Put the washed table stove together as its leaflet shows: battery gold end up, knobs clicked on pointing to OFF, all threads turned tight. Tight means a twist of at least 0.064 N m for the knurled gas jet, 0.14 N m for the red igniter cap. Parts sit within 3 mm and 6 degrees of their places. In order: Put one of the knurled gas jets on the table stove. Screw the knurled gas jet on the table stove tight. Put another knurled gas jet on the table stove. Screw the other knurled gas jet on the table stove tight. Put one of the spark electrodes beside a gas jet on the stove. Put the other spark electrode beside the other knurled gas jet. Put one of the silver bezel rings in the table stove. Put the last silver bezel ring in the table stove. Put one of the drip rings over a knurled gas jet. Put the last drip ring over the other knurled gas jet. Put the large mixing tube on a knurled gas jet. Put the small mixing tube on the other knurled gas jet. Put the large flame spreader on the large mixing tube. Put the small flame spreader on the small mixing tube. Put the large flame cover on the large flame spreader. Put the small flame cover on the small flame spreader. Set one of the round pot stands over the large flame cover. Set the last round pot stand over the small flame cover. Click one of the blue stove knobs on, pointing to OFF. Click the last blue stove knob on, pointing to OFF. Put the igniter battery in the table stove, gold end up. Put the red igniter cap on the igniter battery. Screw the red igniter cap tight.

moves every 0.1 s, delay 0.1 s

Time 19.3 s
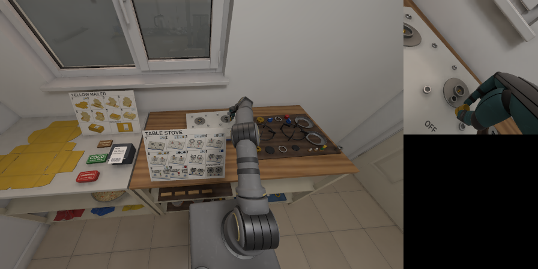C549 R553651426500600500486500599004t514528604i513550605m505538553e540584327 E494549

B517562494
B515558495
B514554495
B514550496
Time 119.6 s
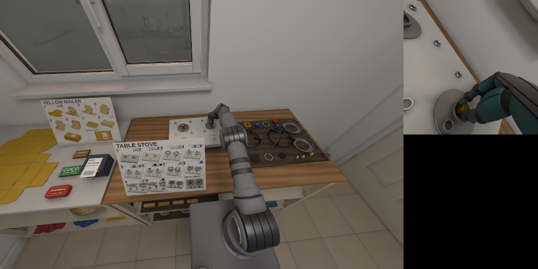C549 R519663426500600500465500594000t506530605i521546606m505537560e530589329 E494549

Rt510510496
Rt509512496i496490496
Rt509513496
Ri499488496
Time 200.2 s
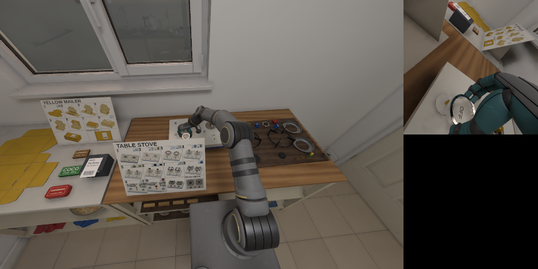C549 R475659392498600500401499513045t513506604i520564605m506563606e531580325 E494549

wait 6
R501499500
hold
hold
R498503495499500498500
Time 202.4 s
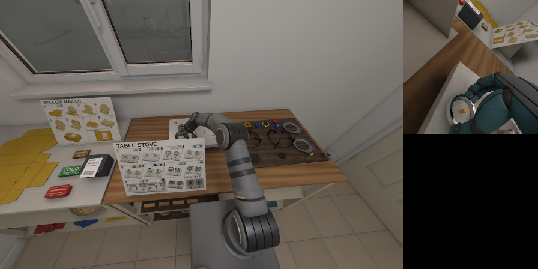C549 R472667387505600500401505512045t513506604i520564605m506563606e527582326 E494549

R504500499
R504500500500500502500
R504501500500500505500
R503501500501500506500
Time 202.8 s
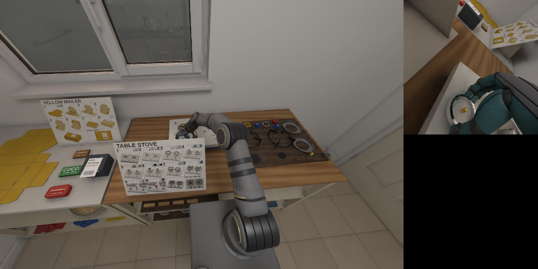C549 R473667387504600500401504512045t513506604i520564605m506563606e528581325 E494549

R502500500501500505500
hold
hold
hold
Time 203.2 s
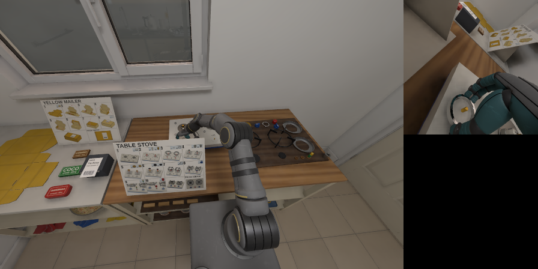C549 R473667387498600501401498512045t513506604i520564605m506563606e531582326 E494549

Rt501506500i499497500m500497499
Rt500501500i500499500m500499500
Rt500499500i500501500m500501500
Rt500498500i500502500m500502500
Rt500498500i500502500m500502500
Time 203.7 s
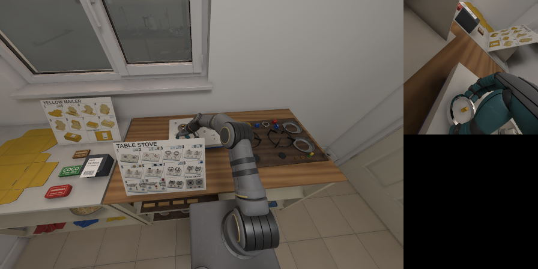C549 R473667387498600501401498512048t513505604i520565606m506565606e531582326 E494549

Rt500497500i500503500m500503500
Rt500494500i500510500m500511500
Rt500497500i500509500
Rt500501500m500507499
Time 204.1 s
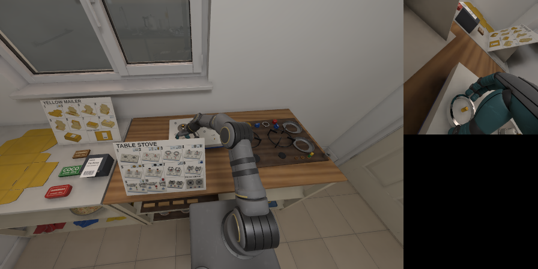C549 R473667387498600501401498512055t513502604i520569606m506569606e531582326 E494549

hold
R500494500t500500501i500503500m500503500
R500483500t500499500
R506473503500502500500
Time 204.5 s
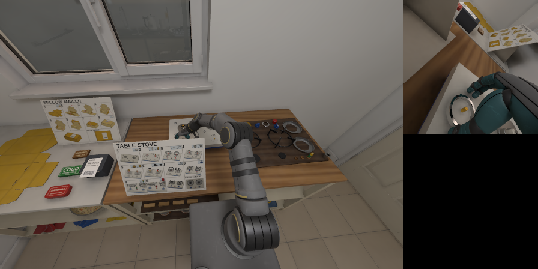C549 R473666387498600501401498512063t513501605i520577606m506577605e531582326 E494549

R515467509500507500500e503480490
R527472515500513500500e507482491
R537482521499518501500e511486493
R544493525500521501500
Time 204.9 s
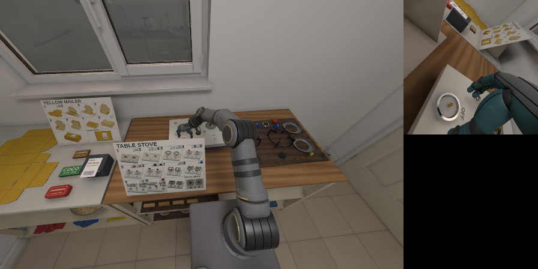C549 R478657390498600501402498521065t513501604i520578606m506578606e532576323 E494549

R547498527500523500500
R548500527500523500500
R548499527500523500500
R548499527500523500500
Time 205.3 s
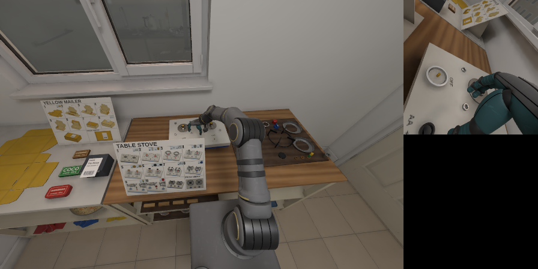C549 R494656399498600501411498546065t513501604i520578606m506578606e537574322 E494549

R547500527500524500500
R547500527500524500500
R547500527500523500500
R548500527500523499500
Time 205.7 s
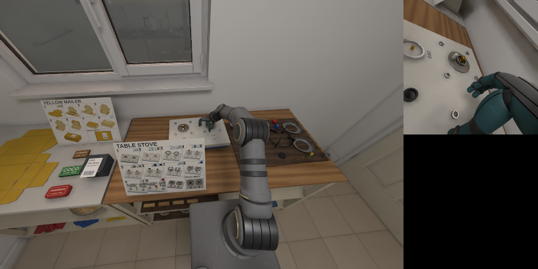C549 R510656408498600501427498569065t513501604i520578606m506578606e540574323 E494549

R547500526500523499500
R546500527501523499500
R546499527501523500500
R547500527501523500500
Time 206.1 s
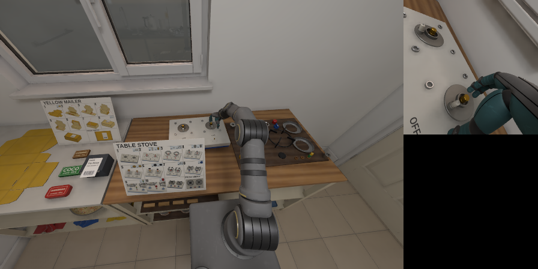C549 R526656418499600501448498586065t513501604i520578606m506578606e542577324 E494549

R547499527500524500500
R546500526500523500500
R544500526500522500500
R538500522501519499500
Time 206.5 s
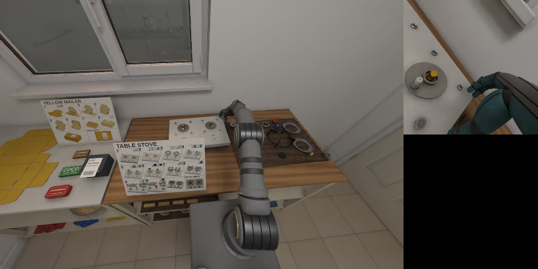C549 R541656427499600501474499596065t513501604i520578606m506578606e542584327 E494549

R529500517501514499500
R517499510501509499500
hold
hold
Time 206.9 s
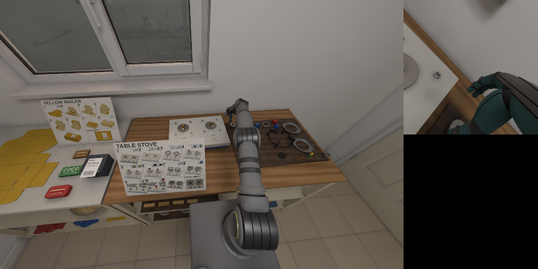C549 R551656432500600502489498599065t513501604i520578606m506578606e543592330 E494549

hold
R501500500
hold
hold
B500497500
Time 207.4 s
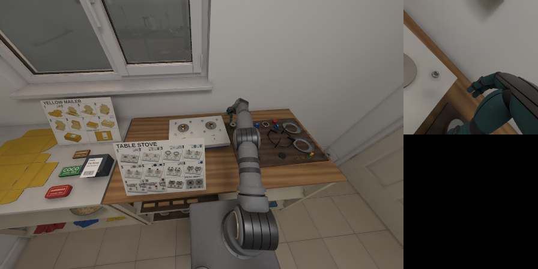C549 R551656432500600502490498599065t513501604i520578606m506578606e543593330 E494549

B500490500
B500479500
B501467500
B501455500
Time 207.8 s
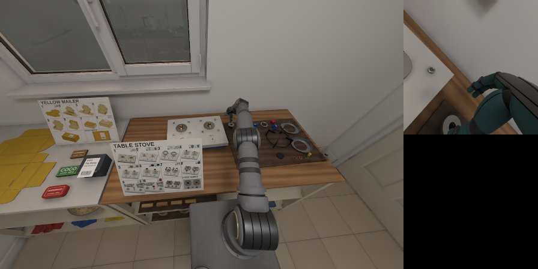C549 R552656432500600502490498599065t513501604i520578606m506578606e543593330 E494549

B501446501
B501438501
B501433500
B501429500
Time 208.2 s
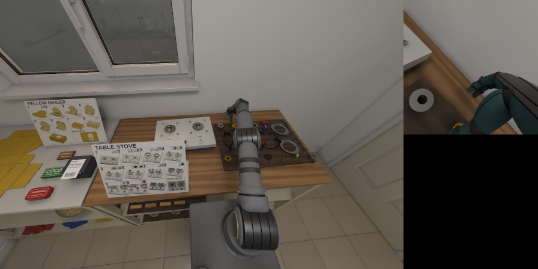C549 R551656432500600502490498599065t513501604i520578606m506578606e544593330 E494549

B501427500
B501427501
B501430501
B501435501
